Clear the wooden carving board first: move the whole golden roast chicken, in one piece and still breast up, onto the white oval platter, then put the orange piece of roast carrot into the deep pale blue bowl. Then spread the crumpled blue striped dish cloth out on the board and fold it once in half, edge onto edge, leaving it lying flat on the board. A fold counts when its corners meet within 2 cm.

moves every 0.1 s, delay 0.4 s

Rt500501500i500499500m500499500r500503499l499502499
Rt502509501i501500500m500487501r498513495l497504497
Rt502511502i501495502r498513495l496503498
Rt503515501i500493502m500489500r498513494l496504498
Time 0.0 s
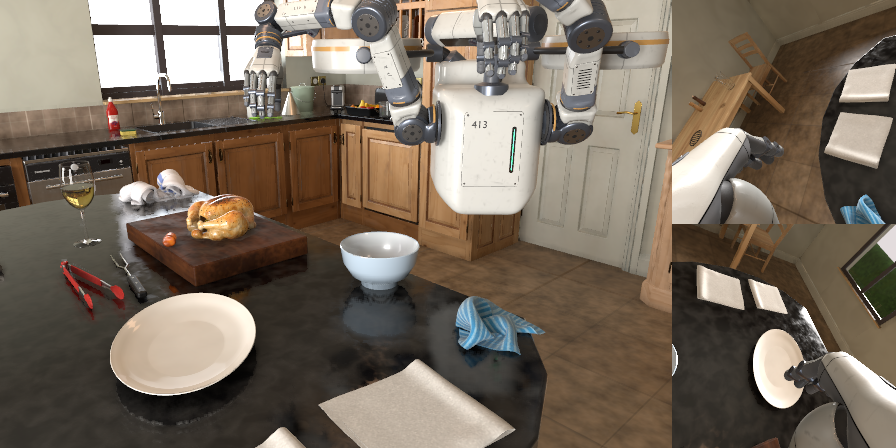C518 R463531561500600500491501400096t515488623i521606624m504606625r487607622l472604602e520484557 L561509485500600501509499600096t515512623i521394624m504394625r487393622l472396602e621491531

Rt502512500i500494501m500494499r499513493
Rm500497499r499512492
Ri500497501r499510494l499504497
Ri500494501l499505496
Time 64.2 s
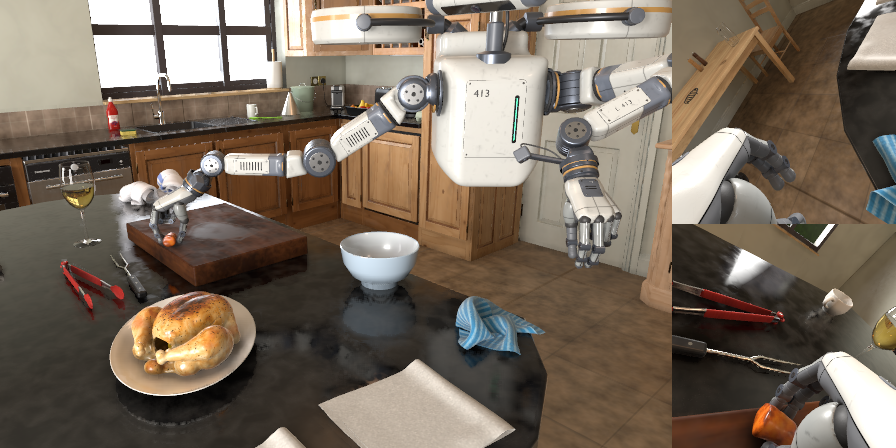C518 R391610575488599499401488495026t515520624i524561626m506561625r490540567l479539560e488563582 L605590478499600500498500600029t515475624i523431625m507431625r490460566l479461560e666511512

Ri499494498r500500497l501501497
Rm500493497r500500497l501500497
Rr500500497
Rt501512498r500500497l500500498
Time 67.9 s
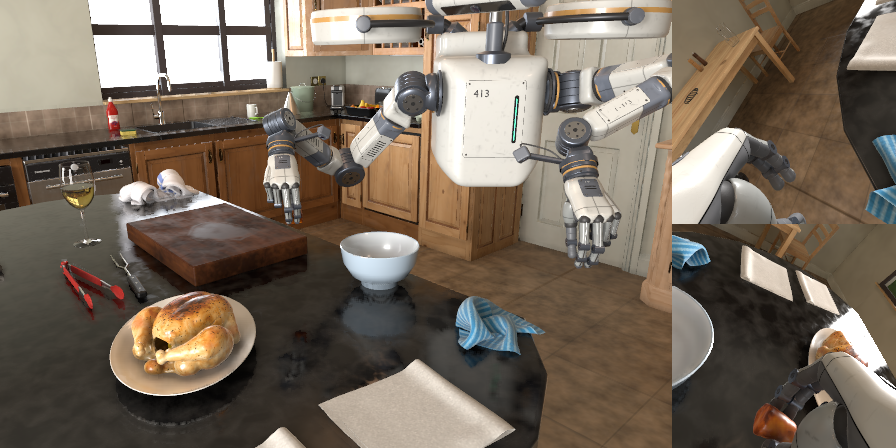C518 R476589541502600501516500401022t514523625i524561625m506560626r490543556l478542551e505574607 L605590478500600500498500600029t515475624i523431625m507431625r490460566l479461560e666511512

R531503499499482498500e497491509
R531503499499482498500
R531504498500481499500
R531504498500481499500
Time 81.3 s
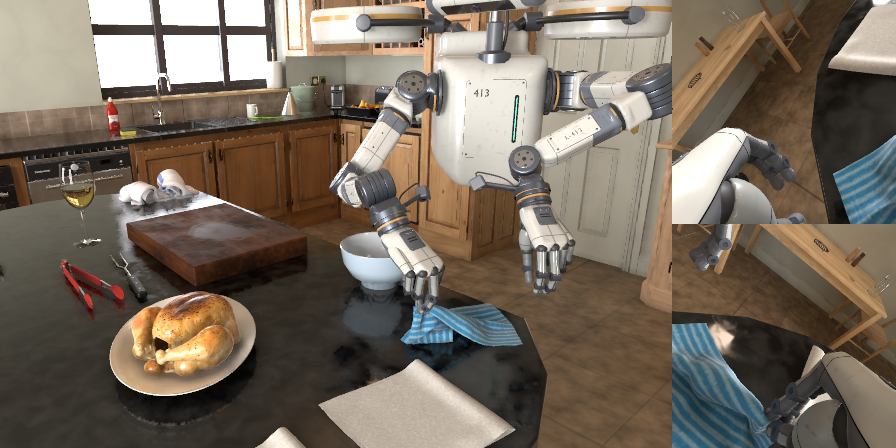C518 R534608466500600501560500420000t517540624i525550626m508549626r490543556l478542550e507572548 L587602478500600501486499599029t515475624i523431625m507431625r490460566l479461560e644521504

L488514491500502500500
R500500500500501500500e500501500 L480521486501503500500e486525499
L476526483502503500500e486538501
L480529485501503500500
L487528490500502500500
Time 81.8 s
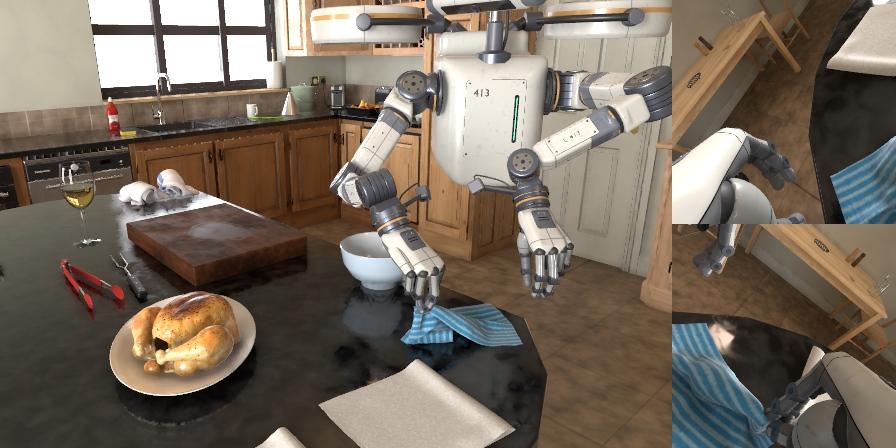C518 R534608466500600501560500420000t517540624i525550626m508549626r490543556l478542550e507572548 L584606476500600501487499599029t515475624i523431625m507431625r490460566l479461560e641524504

L494525495
L498523498
L500519500
L500514500
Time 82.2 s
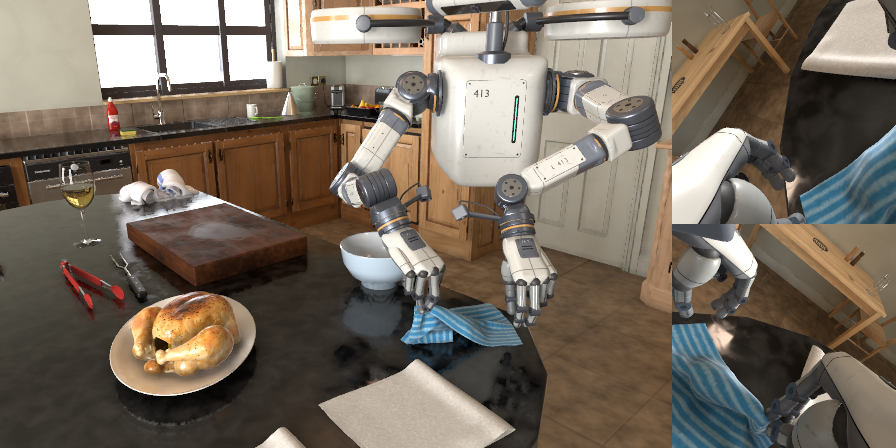C518 R534608466500600501559500419000t517540624i525550626m508549626r490543556l478542550e507572548 L576617470500600503491497600029t515475624i523431625m507431625r490460566l479461560e634537505

L500507500
hold
Li501498501m500499501
Lt502499500
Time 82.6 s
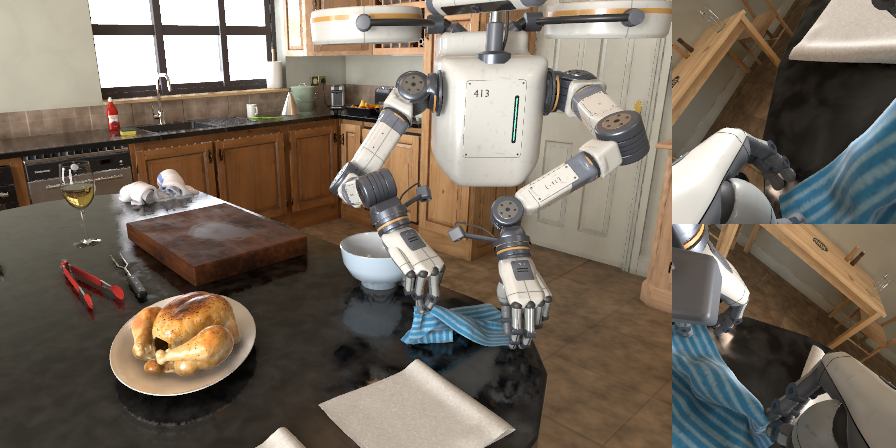C518 R534607467500600501559500419000t517540624i525550626m508549626r490543556l478542550e507572548 L575625469500600502491498600029t514476624i523432625m506432625r490460566l479461560e632542506

Lt502495500i501502501m500504501
Lt501495500i501503500
L501506502i500504500m500505500
Lt500496500i500505500m500505500
Lt500496500m500505500
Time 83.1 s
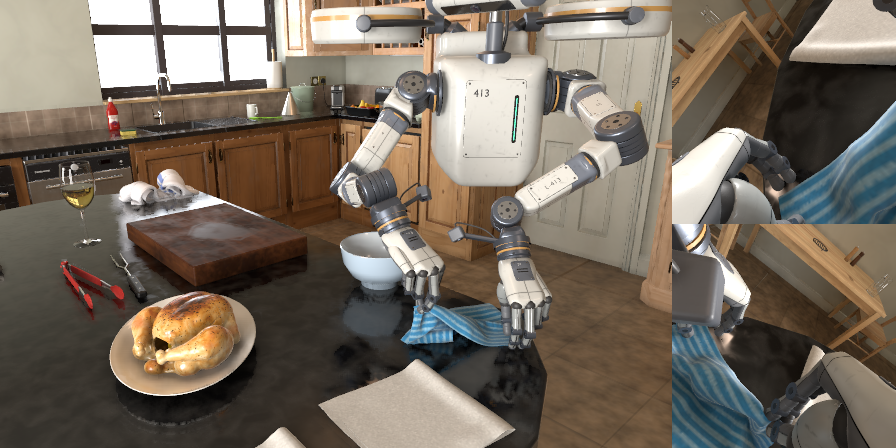C518 R534607467500600501559500419000t517540624i525550626m508549626r490543556l478542550e507572548 L575624469500600502491498600029t514476624i523432625m506432625r490460566l479461560e632542506

L501506502t501495500i500505500m500505500
Lt500495500i500506500m500505500
Lm500505500
L500506504t500495500i500507500m500505500
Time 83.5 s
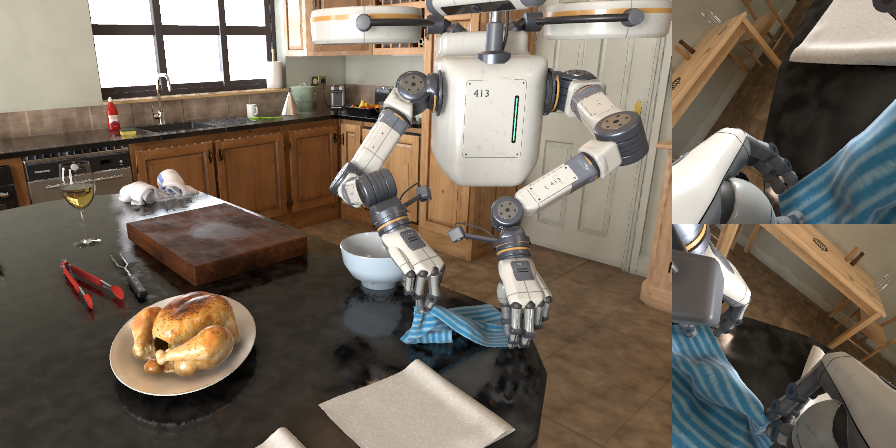C518 R534608466500600501559500419000t517540624i525550626m508549626r490543556l478542550e507573548 L575624469500600501491499600020t515472624i524436626m506438625r490460566l479461560e632542506

Lt500495500i499507499m500505500
Li499508499m500505500
Lt500495500i499510499m500506500
Lt500495500m500506500
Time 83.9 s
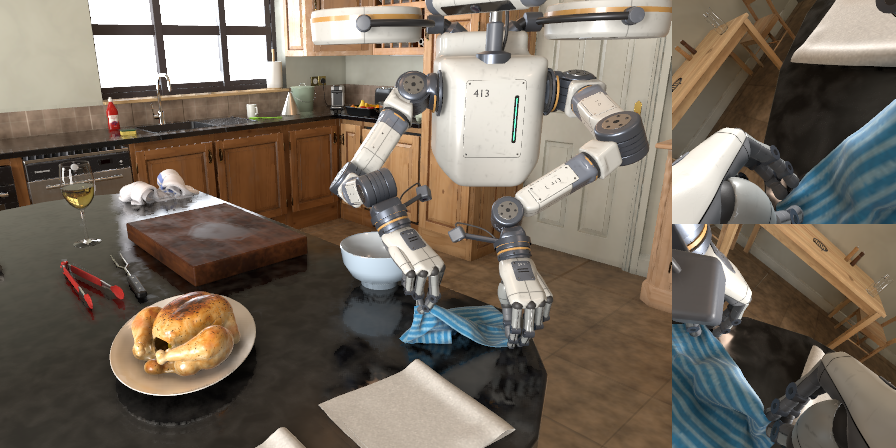C518 R534607466500600501559500419000t517540624i525550626m508549626r490543556l478542550e507572548 L576624468500600501491499600010t515467624i524439626m506444625r490460566l479461560e632542506

Lt500495500i499511498m500505500
Lt500493499i499508497m500502499
Lt501491497i499506498m499505497r500500499l500500499
Lt502482493i497508497m498509495r500500497l500500497
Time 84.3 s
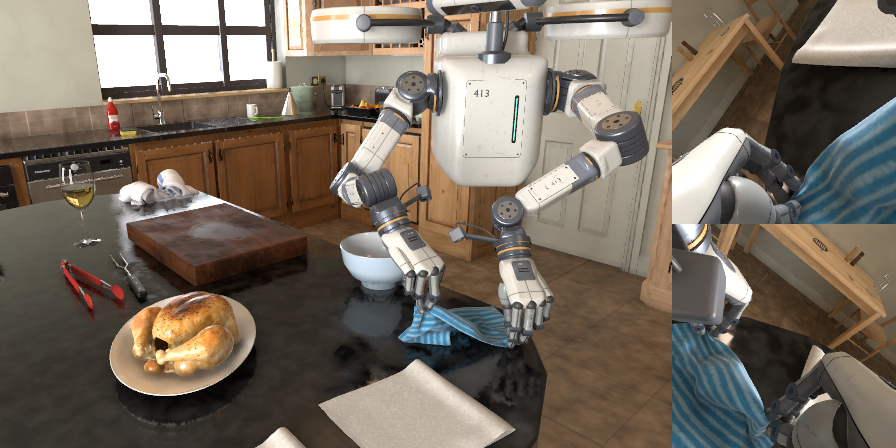C518 R534607466500600501559500419000t517540624i525550626m508549626r490543556l478542550e507572548 L576624468500600501491499600000t515463625i524445627m507449626r490460566l479461560e632542506

Lt503475489i496512495m498513493
Lt503476490r500500497
Lr500500497l501499498
Ll501499498
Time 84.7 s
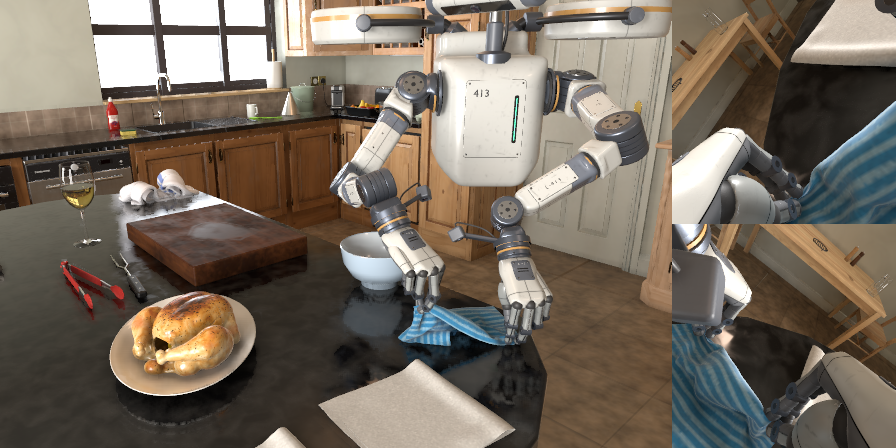C518 R534607466500600501559500419000t517540624i525550626m508549626r490543556l478542550e507572548 L575624469500600501491499600000t514462625i524451625m506449626r490460565l479461559e632542506

Lr500500497l501499498
Lr500500497l500500498
Ll500500498
Lr500499497l500500498
Ll500499498
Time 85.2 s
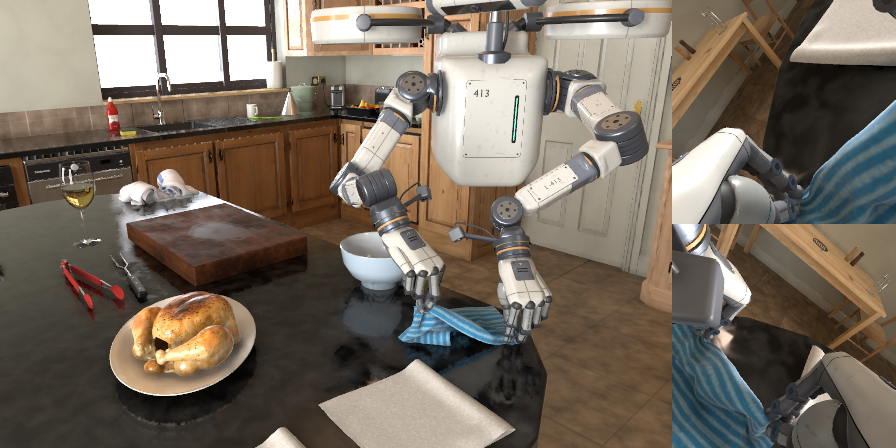C518 R534607466500600501559500419000t517540624i525550626m508549626r490543556l478542550e507572548 L575624469500600502491498600000t514461625i524452625m507450626r491460560l479460555e632542506

hold
R500499500 L500502502501501500500r499499499l500499499
R499495500500502500500 L500494502500502500500l500499499
R498491500499503499500 L499484501498503500500r499499499e505487497
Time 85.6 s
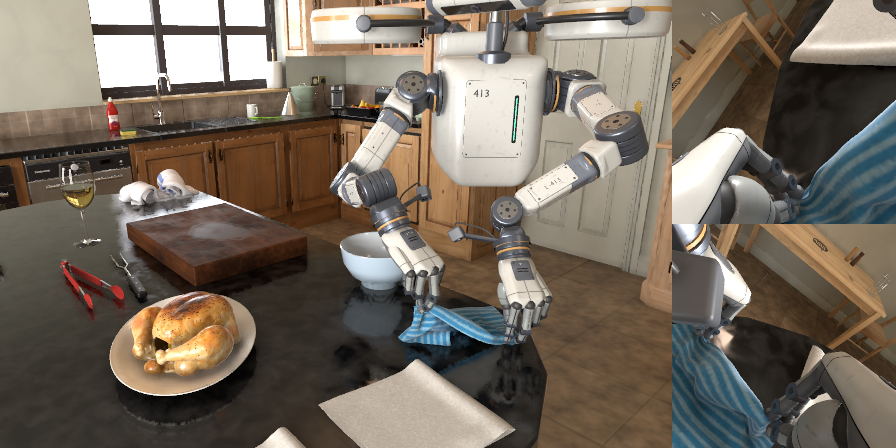C518 R534607466500600501559500419000t517540624i525550626m508549626r490543556l478542550e507572548 L575624469500600502491498600000t514461625i524452625m507450626r491459557l479459552e632542506

R497488501498504499500 L498475499497503500500r500498499e504481496
R497486502498505499500 L498471498497503500500
R496484501498505499500 L498470498496504500500
R494480500497506499500 L497466498495505500500
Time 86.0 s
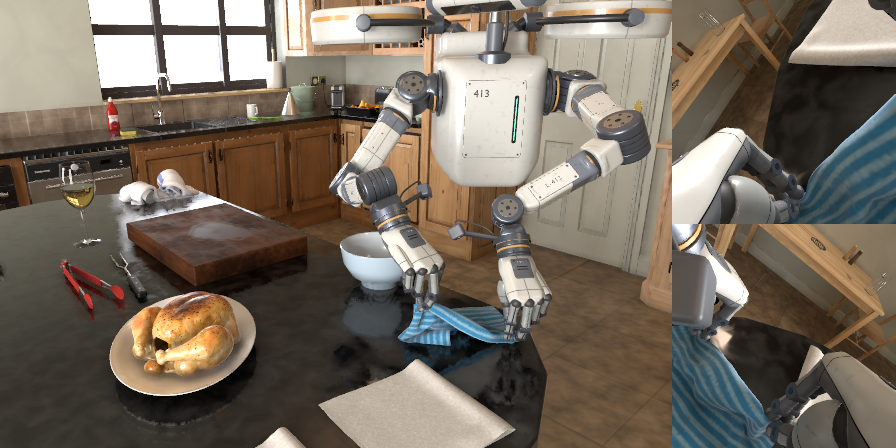C518 R533605466501600499557499418000t517540624i525550626m508549626r490543556l478542550e506572548 L575620469500600500495500600000t514461625i524452625m507450626r490458556l478458551e633540505

R492473499496507498500 L495461498495506500500
R490468498496508498500 L494457498494507501500e508473498
R489467498495508498500 L494455497493507501500e507472500
R489468498495508498500 L494456497493507501500e506475501
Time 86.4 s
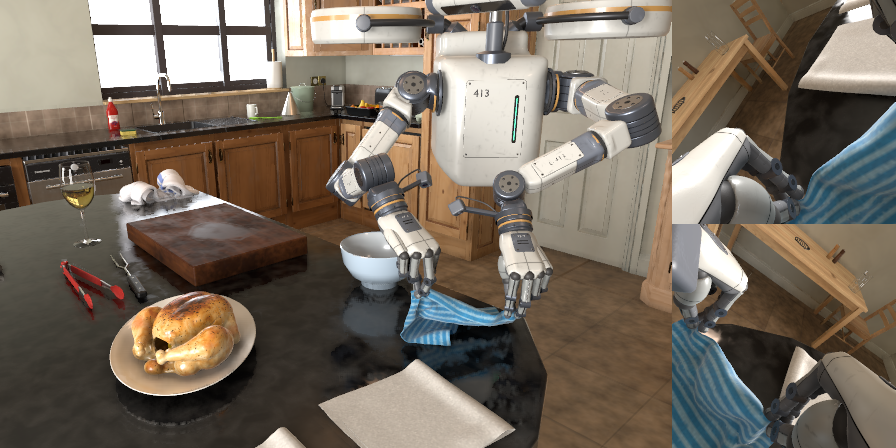C518 R531596466503600495549494413000t517540624i525550626m508549626r490543556l478542550e504572550 L574605468500600493501507600000t514461625i524452625m507450626r490457556l478458551e636532504

R487469498495508498500 L493456497493507501500e508474503
R484470497495508498500 L490457496493508501500
R479471496495509498500 L483461494492509501500
R473474495494510498500 L475467492491510502500
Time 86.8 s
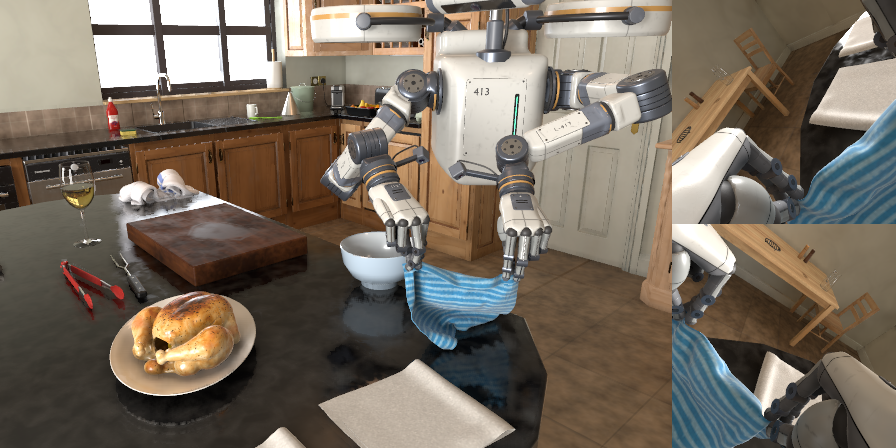C518 R527582465505599487538486409000t517540624i525550626m508549626r490543556l478542550e501568551 L571586466497599483512517598000t514461625i524452625m507450626r490457556l478458551e640520504

R466481494493509498500 L469477490490510503500
R462487492493508498500 L464485489490511504500e483501499
R459492492494508499500 L461492488490511504500e478505499
R459495492494507499500 L461495488490510504500e477507500
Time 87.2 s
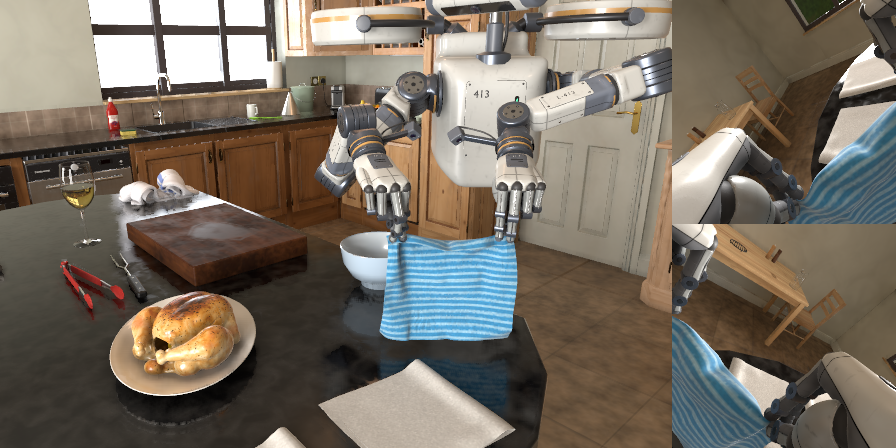C518 R518571463505598479526478406000t517540624i525550626m508549626r490543556l478542550e498566550 L564571464492596473523528593000t514461625i524452625m507450626r490457556l478458551e640513505

R459496492493507499500 L460496488490510504500
R459495492494508499500 L460496487491510504500
R460495492494508499500 L460496487491510504500e477522501
R464496492494507499500 L463497489491509503500e480528502
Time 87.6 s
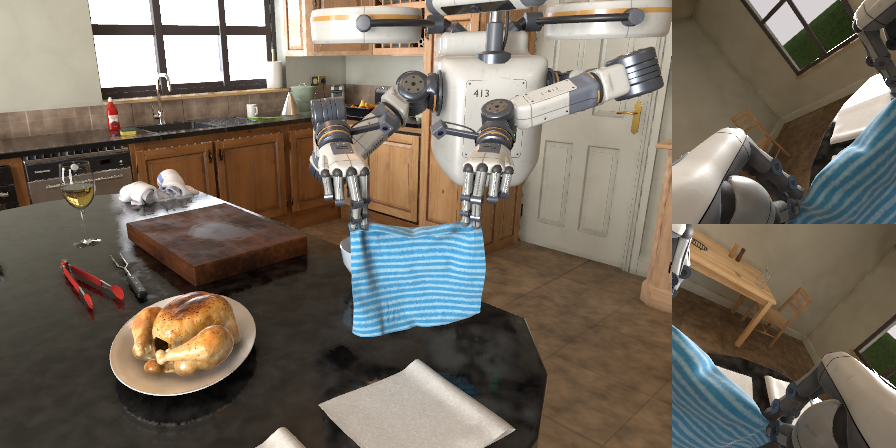C518 R498566459505594467514467407000t517540624i525550626m508549626r490543556l478542550e495564553 L545566457481589460536545582000t514461625i524452625m507450626r490457556l478458551e631514505

R471497493495505500500 L471498491493507503500e483526502
R479497496497504500500e500499498 L480499493495505503500e489520503
R490499498e500498499 L491500496497503501500e495511502
hold
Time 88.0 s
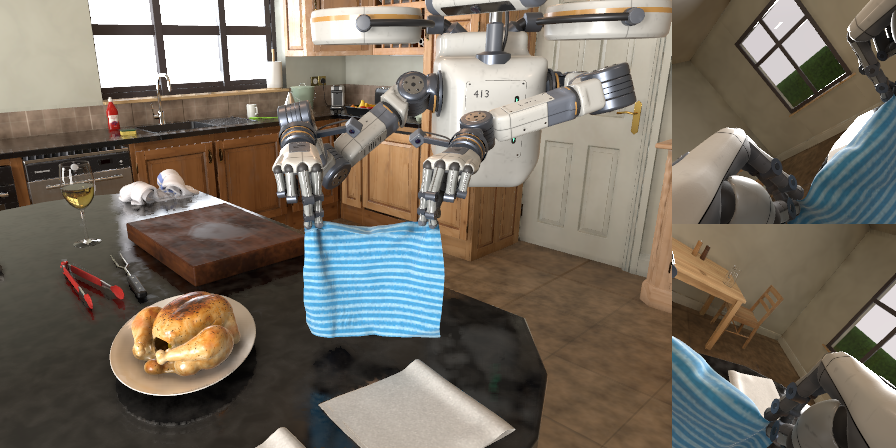C518 R483564456503591460504460409000t517540624i525550626m508549626r490543556l478542550e493562553 L530564452471584453544555571000t514461625i524452625m507450626r490457556l478458551e620522506

R500500500
L500501501500500501500
R500500500499500500500
hold
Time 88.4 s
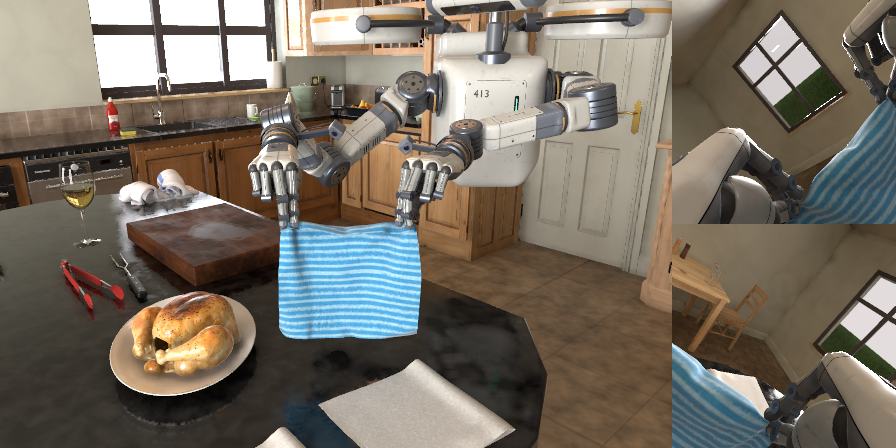C518 R478563454501590457501457410000t517540624i525550626m508549625r490543556l478542550e493561553 L524563450467581451547559566000t514461625i524452625m507450626r490457556l478458551e617527506

hold
hold
hold
hold
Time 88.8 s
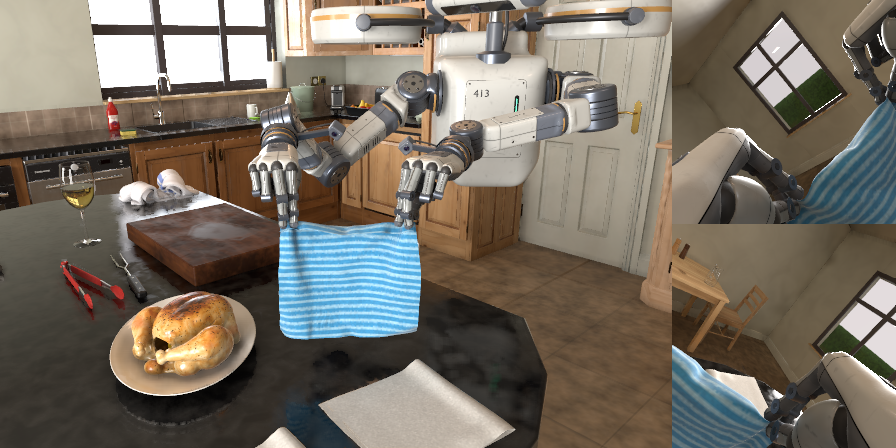C518 R478563455501590457501457410000t517540624i525550626m508549625r490543556l478542550e493562553 L524563451467580451546560566000t514461625i524452625m507450626r490457556l478458551e617528506

hold
hold
hold
hold
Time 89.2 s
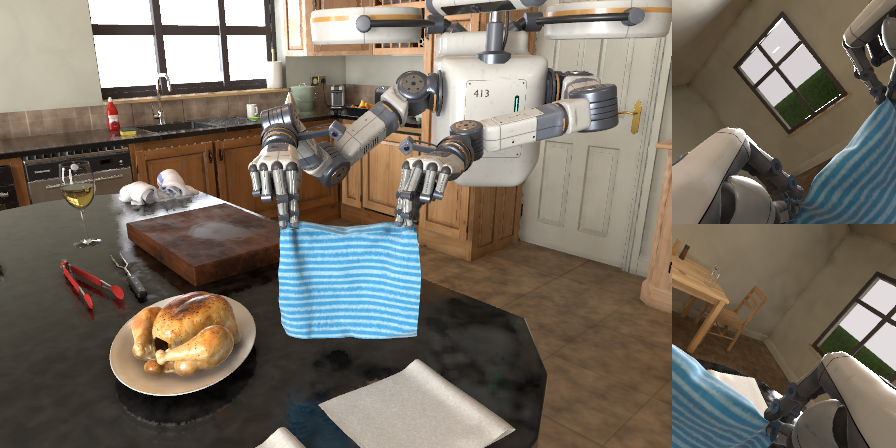C518 R478563454501590456501456410000t517540624i525550626m508549625r490543556l478542550e493562553 L524563451467580451546560566000t514461625i524452625m507450626r490457556l478458551e617528506

hold
hold
hold
hold
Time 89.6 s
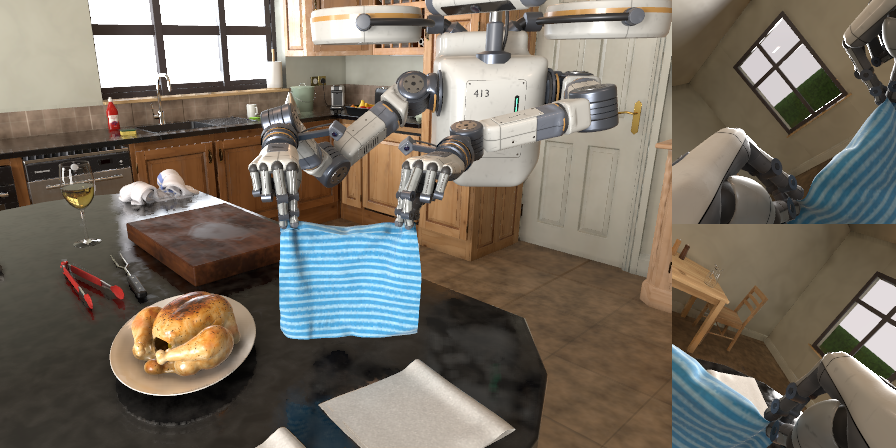C518 R478563454501590457501457410000t517540624i525550626m508549625r490543556l478542550e493562553 L524563451467580451546560566000t514461625i524452625m507450626r490457556l478458551e617528506

R502501511503500500500 L501501510503500498500
R503501523507499500500 L503502522506501496500e507502498
R504502533509498501500 L504502533508502495500e511509498
R505503539511498501500 L505502538510503494500
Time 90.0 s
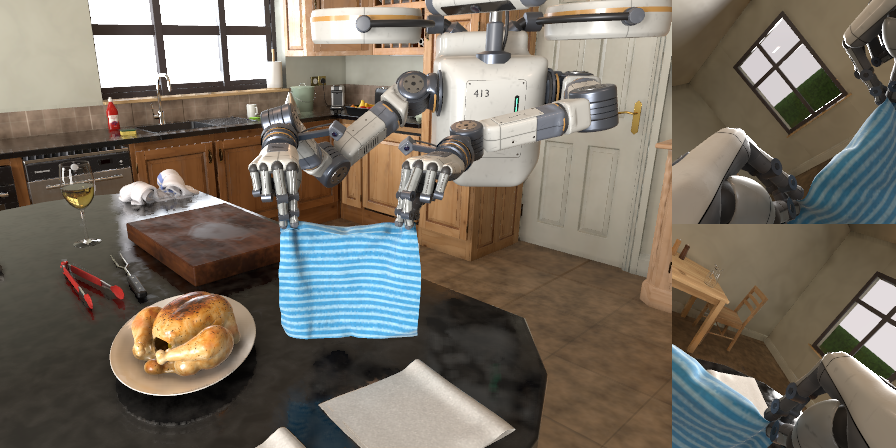C518 R478563454501590457501457410000t517540624i525550626m508549625r490543556l478542550e493562553 L524563451467580451546560566000t514461625i524452625m507450626r490457556l478458551e617528506

R505503542512499501500 L505502541511503493500
R506504542512498500500 L505503542512502492500
R506504543512498500500e492498521 L505503543512502492500
R506504543513498501500e494499520 L505503543512503493500e498491500
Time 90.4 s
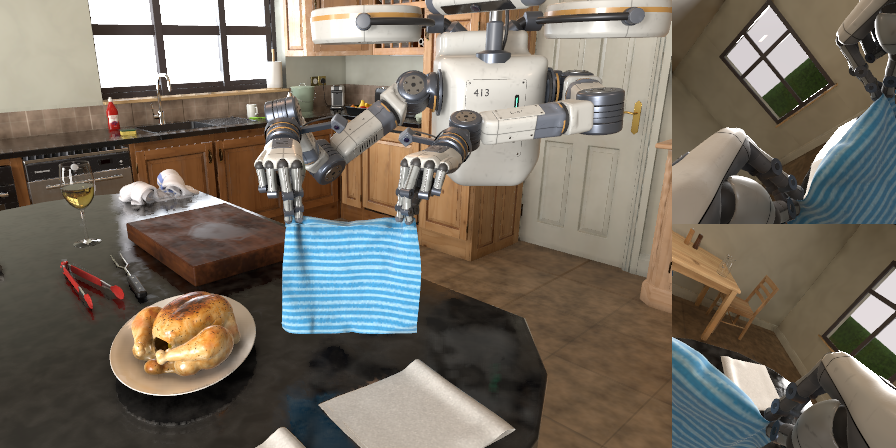C518 R480564470501595470503470405000t517540624i525550626m508549626r490543556l478542550e489561562 L526564466472589463553546571000t514461625i524452625m507450626r490457556l478458551e621529505

R506505542513498501500 L504505542512503493500e497491501
R505507541512498500500 L504507540511503493500
R504512539511500500500 L503512538510504494500
R504516535510502500500 L503516534509505495500
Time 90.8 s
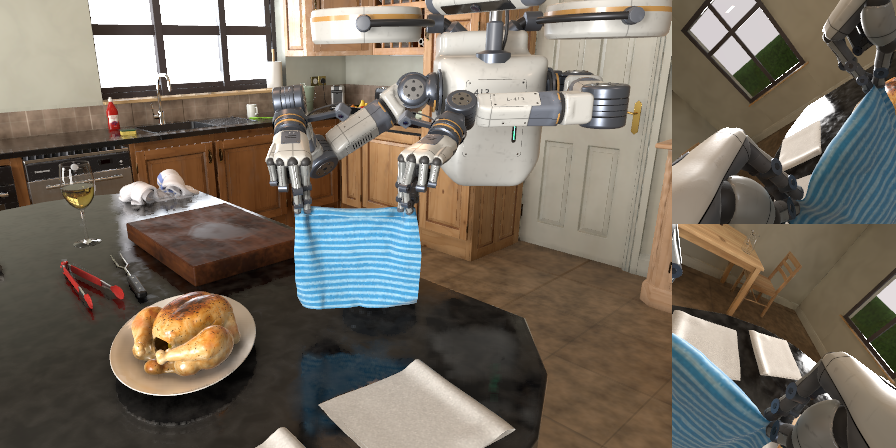C518 R482566487501599485505485401000t517540624i525550626m508549626r490543556l478542550e486560572 L529566483481596478559529575000t514461625i524452625m507450626r490457556l478458551e622526505

R503521530509503500500 L503520529508505496500
R502525525507503500500 L502524524507505496500
R500529511503502500500 L500530510503503498500
R499532494498501500500 L499533494497499501500e503527502
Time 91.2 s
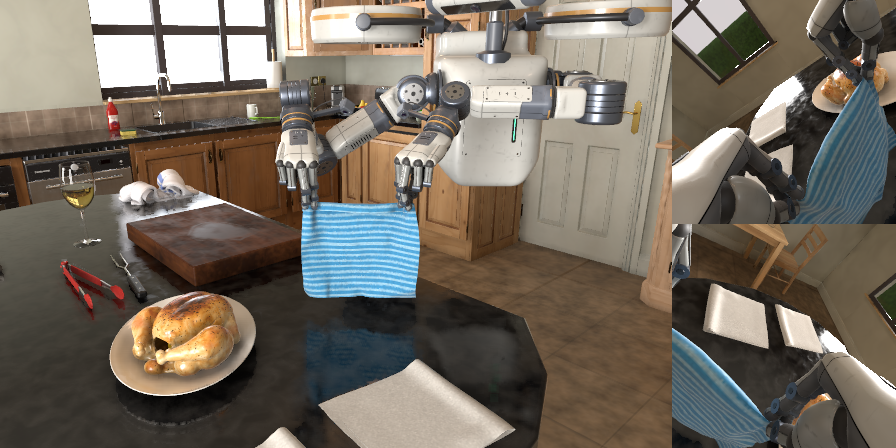C518 R484571504500600501505501400000t517540624i525550626m508549626r490543556l478542550e487562581 L531571501489599494565512575000t514461625i524452625m507450626r490457556l478458551e620526506

R498532482495500500500 L499532481494497503500e504539505
R498530475493499500500 L499530475493496504500e507541507
R498528473492499500500 L499529473493496504500e505536509
R498527472493500500500 L499528472493496504500e504532510
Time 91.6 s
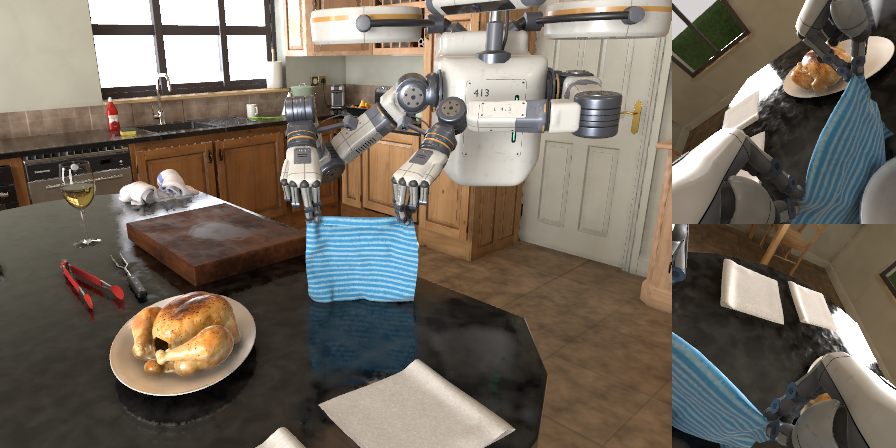C518 R485583509500600505503504400000t517540624i525550626m508549626r490543556l478542550e492569587 L531583506491600497568508573000t514461625i524452625m507450626r490457556l478458551e619534506

R497526471494500500500 L498526472493496504500e503528511
R497525470495500500500 L498525471493498504500
R498523470 L498524471494500504500
R498522469498500500500 L499523470494501504500
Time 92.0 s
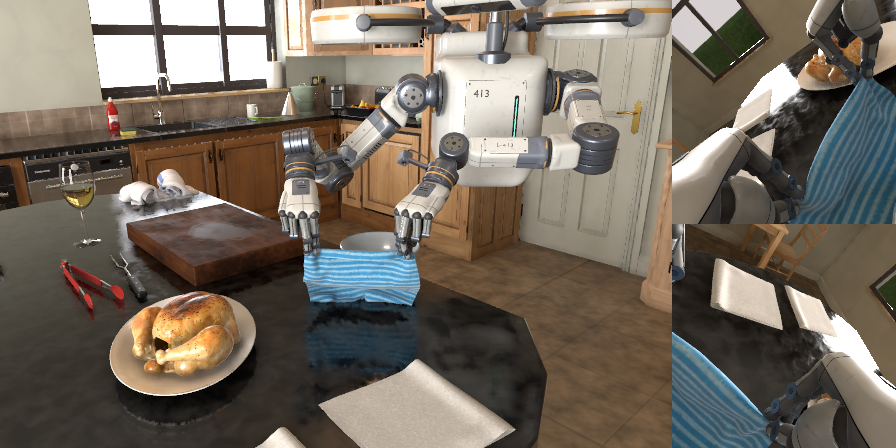C518 R484597496501600494504494400000t517540624i525550626m508549626r490543556l478542550e497574584 L530597492485598486562521576000t514461625i524452625m507450626r490457556l478458551e621550510

R498521468498501500500 L498521470495501505500
R498520468 L498520470495501505500
R498519470 L498519472495502504500
R498518473 L498518474496502504500
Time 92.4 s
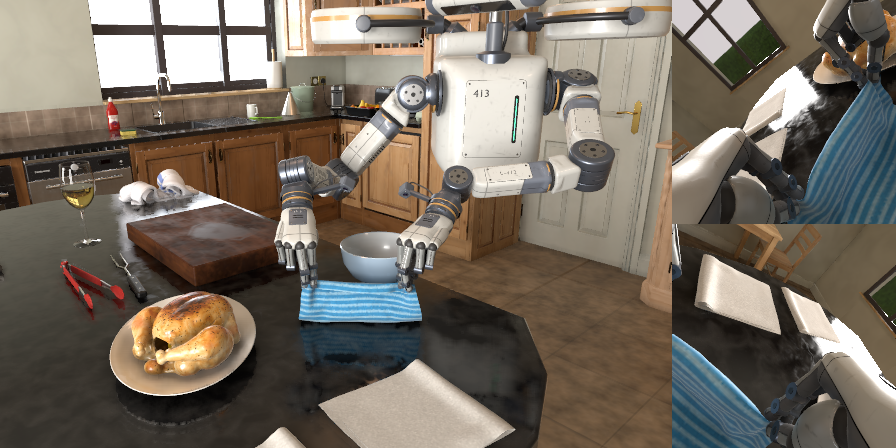C518 R482608483501600490504490401000t517540624i525550626m508549626r490543556l478542550e499576575 L529608479479595477561531573000t514461625i524452625m507450626r490457556l478458551e622558513

R498515477501501501500 L499516478496502504500
R499514481502502501500 L499515482496502503500
R499512483502502500500 L499513484497502503500
R499511486 L499511487498502502500
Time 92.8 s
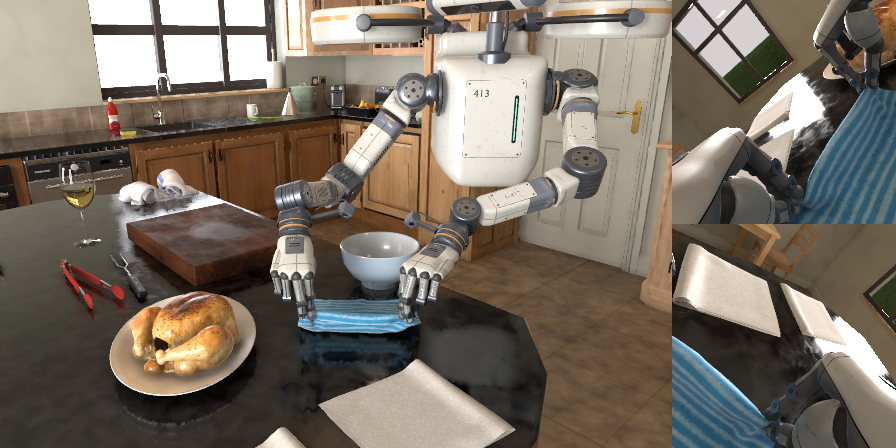C518 R481615472501599490503490401000t517540624i525550626m508549626r490543556l478542550e502576562 L528615468474592472560538570000t514461625i524452625m507450626r490457556l478458551e619561516

R500507492 L500507493
hold
L501500500499500501500
hold
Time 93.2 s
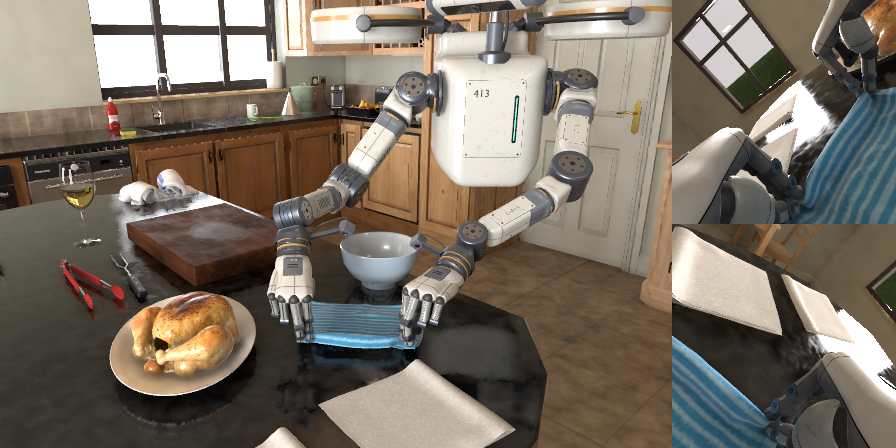C518 R481621464500600493501493400000t517540624i525550626m508549626r490543556l478542550e504574553 L527621460469590469561544566000t514461625i524452625m507450626r490457556l478458551e613564520

hold
hold
R500502502 L500501502
R499505504 L501503504
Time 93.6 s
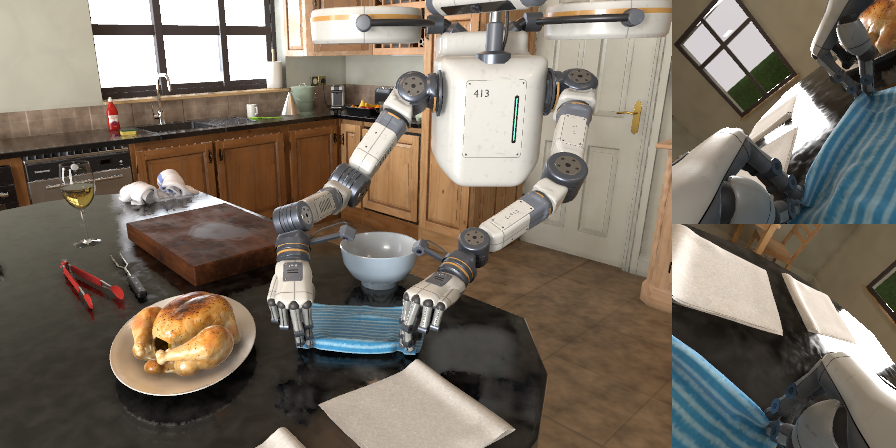C518 R481621464500600492501492400000t517540624i525550626m508549626r490543556l478542550e505574553 L527622460468589468561545566000t514461625i524452625m507450626r490457556l478458551e613564521

R499506505 L501504505
R500506505 L501504505
R500503503500501500500
hold
hold
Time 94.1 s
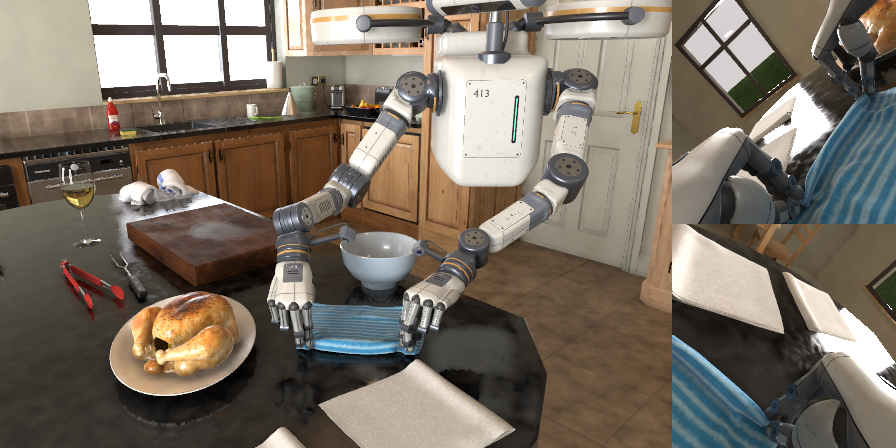C518 R481623465500600492501492400000t517540624i525550626m508549626r490543556l478542550e505575554 L528623461468589468561545566000t514461625i524452625m507450626r490457556l478458551e614566521

L500501500
hold
Ri495488495 Li496509496
Rt500514495i497495498m498497497r500499502l500499501 Lt502486494i498503498m499505496r500501502l500501501
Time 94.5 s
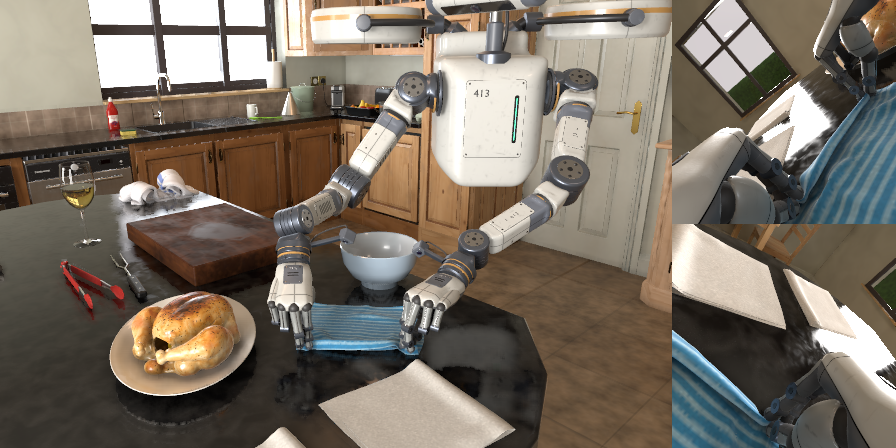C518 R481624466500600492500492400000t517540624i525550626m508549626r490543556l478542550e505575555 L528623462468589468561545566000t514461625i524452625m507450626r490457556l478458551e614566522

Rt498497499i499508501m499510499r500499504l501499503 Lt501502498i501489501m500491499r500501504l501501503
Rt498486500i499517500m499519500r500498508l501498507 Lt501514500i501481501m500485500r500502508l501503506
R500501500t498482500i500517499m499520500r500499505l500498505 Lt501517501i500483501m500483500r500501505l501502507
Rt499484501i499514499l500499503 Lt500516501i499487499m500487500
Rt499489500i500506499m500505500r500500502l500500502 Lt500514501i499494499m500494500r500500502
Rt500493500 Lt500513501l500500501
Rm500499500 Lt500513502i500499500r500500502l500500501
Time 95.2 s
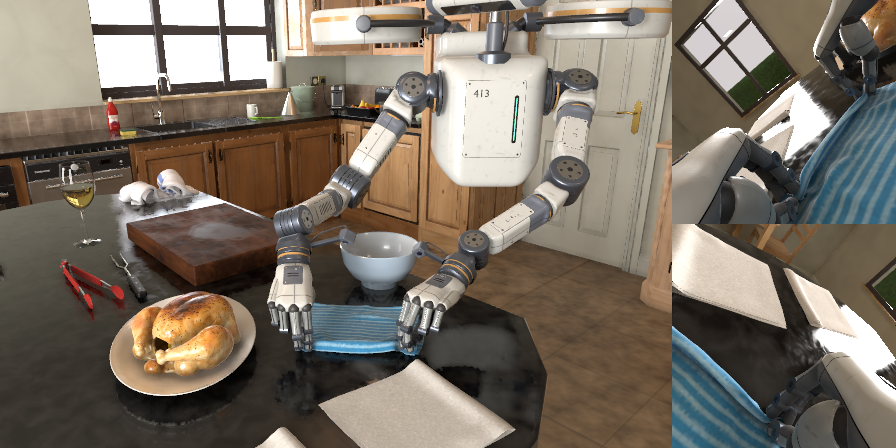C518 R481624466500600492500492400018t515531624i524564626m507565625r490541562l479540556e505575555 L528623462468589468561545566015t515466623i524436626m506436625r490459562l479461557e614566522

Rr500500502l500500502 Lt500514502r500500502
Ri500500501
Rt500498501 Lt500514502r500501501
Rt500499501 Lt500514503
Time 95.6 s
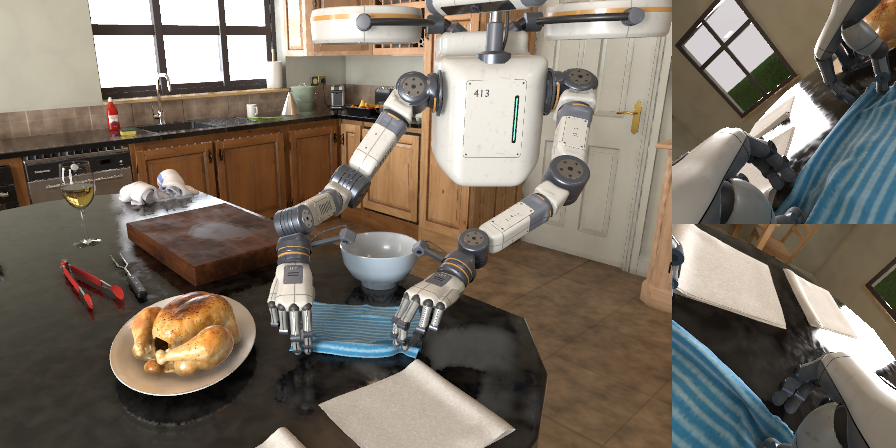C518 R481624466500600492500492400033t515522624i524570625m506570625r490541564l478539558e505575555 L527622462468589468561545565026t515471622i524430625m506430625r490459564l479461559e614566522

R500500500t500500501 L501503500t500514503
R500492500t500500501 L502496501t500514503e506495493
R499482501t500501501 L504487502t500514502
R499474505500502500500t500502500 L508477503501499500500
R500472509501505500500t500503499 L512470505501498499500t500497499
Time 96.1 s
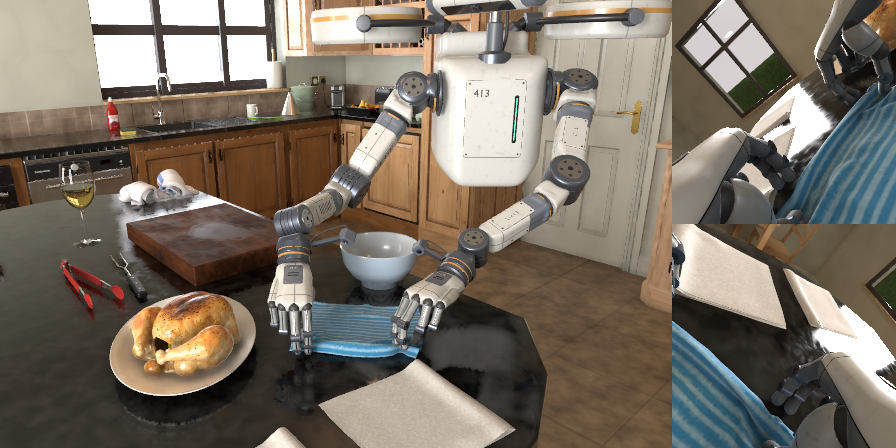C518 R481624466500600492500492400033t515522624i524570626m506569625r490541566l478539560e505575555 L527622462468589468561545565029t515474624i524430625m506430625r490460566l479461560e614566521

R501478512502511499500e500505511 L523470507503494497500t500490499
R500486514502516499500t500501500e505508511 L534473509505490496500t500490499
R500490516502518499500 L541475509506488495500t500493499
R501490517502519499500 L543476509507487495500
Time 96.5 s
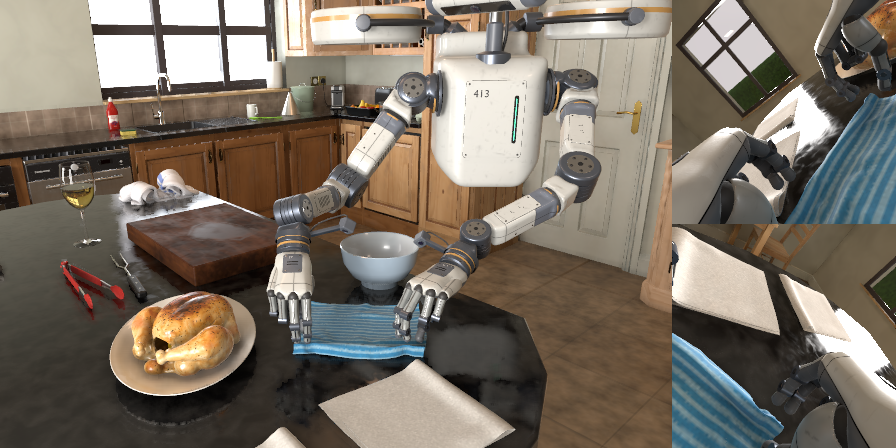C518 R481614468500600493497493400031t515523625i524570626m506569625r490541566l478539560e502575558 L531613464469590468560544567041t515486626i524430625m506430625r490460566l479461560e623561515

R501491517502519499500 L543479509507487495500e530486494
R500491517502519499500 L544480509506488495500e529485495
R501492517502519499500 L545482509507488496500e529487498
R501493517503518499500 L546485509508488497500e529489501
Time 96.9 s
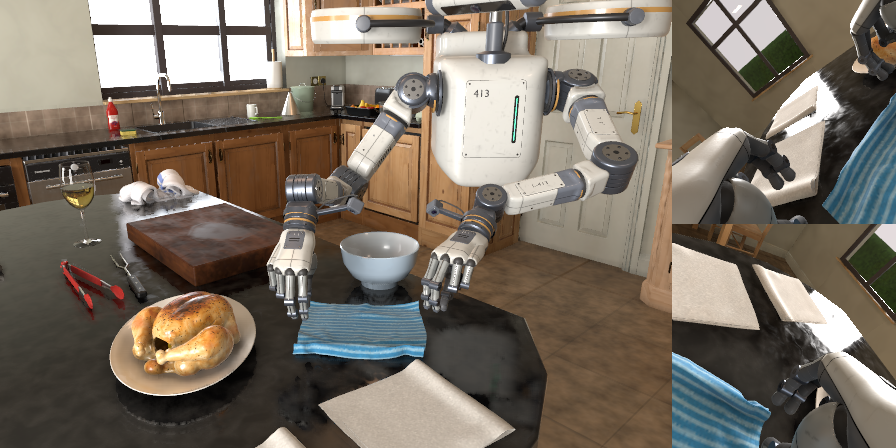C518 R481609474499600495474495403031t515524625i524570626m506569625r490541566l478539560e505578563 L545603467479593471552536578031t515477625i524430625m506430625r490460566l479461560e637556511

R501496517503518499500 L548488509508487497500e530490504
R500497517502519499500 L548490510507487497500e530491506
R500498518502519499500 L548490509507488497500e531491508
R501499517501518499500 L548491509508488497500e530490509
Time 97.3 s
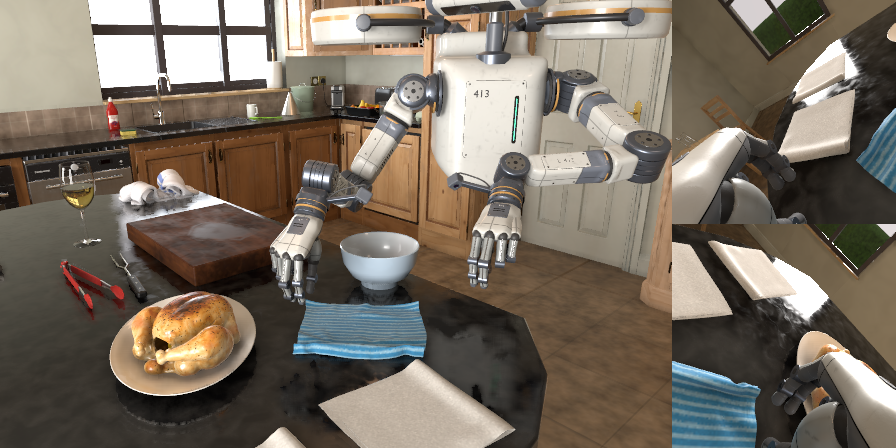C518 R481605482499600497448497415031t515524625i524570626m506569625r490541566l478539560e508581566 L565595472489597478538525589030t515476624i524430625m506430625r490460566l479461560e651550510

R501500517501519500500 L549491509508488497500e530488511
R501502517501519500500 L548492509507488497500
R501504517501518499500 L546492508507488498500
R500505518501518499500 L542492508507489498500
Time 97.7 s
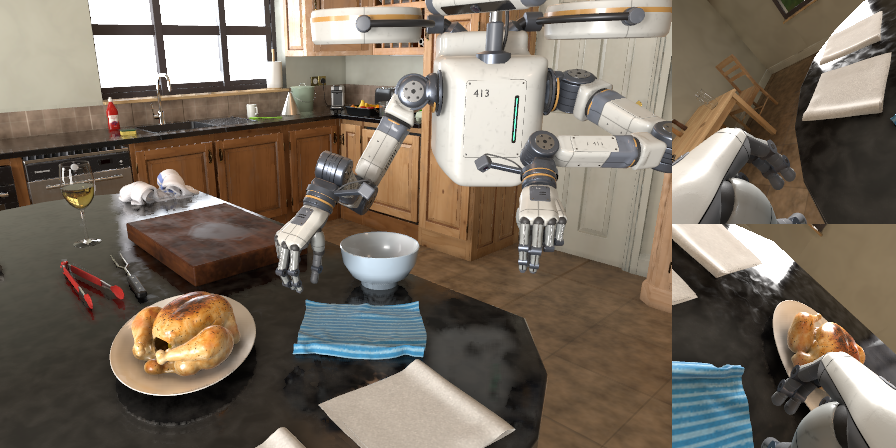C518 R482603490501600500424500435031t515524625i524570626m506569625r490541566l478539560e512584567 L589590477498599489520512597030t515476624i524430625m506430625r490460566l479461560e664546513

R500505518501519499500 L535494507505491498500
R501505518501519499500 L525496505504494498500
R501505518501518500500 L513498502
R501505517501518500500 L504499500501499499500
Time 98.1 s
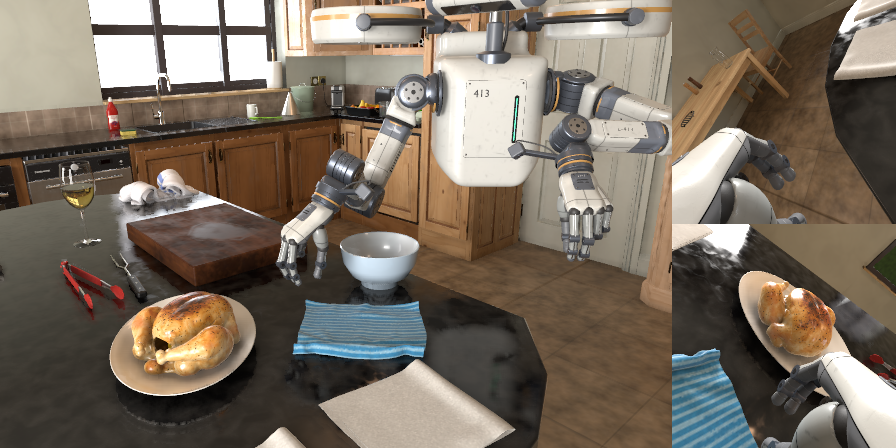C518 R482604497501600500410501456031t515524625i524570626m506569625r490541566l478539560e516586568 L607587481502600498505502600030t515476624i524430625m506430625r490460566l479461560e677542520

R500505514500515499500
R500504510500511499500
R500502506501506500500
R501500502501502500500
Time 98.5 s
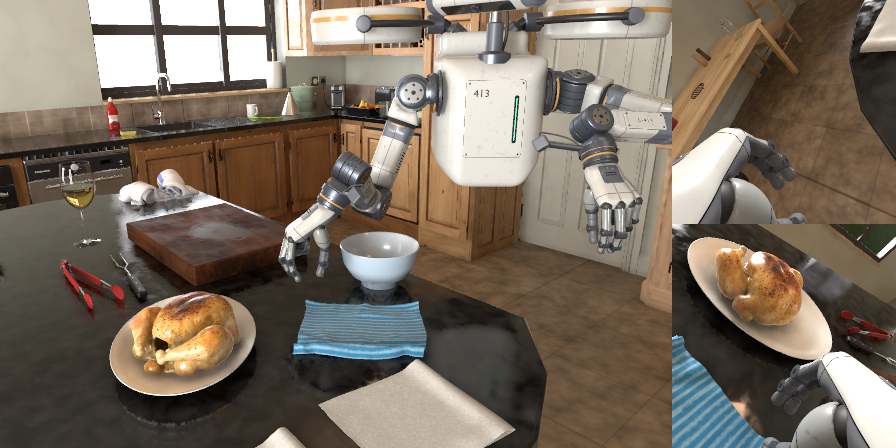C518 R482607506502600500401502487031t515524625i524570626m506569625r490541566l478539560e521588569 L617585483504600503498497600030t515476624i524430625m506430625r490460566l479461560e681540523

hold
R500500499
R500502499500500500500
R499510499500501500500
